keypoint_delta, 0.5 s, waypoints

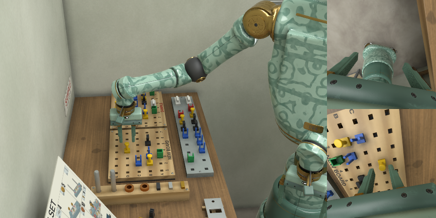R -134 891 1256, 0 100 0, -100 0 -8, 34. L 401 875 891, 0 100 0, -85 0 52, 110. Base. Camera 1774, 0 52 85, 100 0 0

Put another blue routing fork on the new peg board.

R681489502501499501501500501 L500500500 B500500500
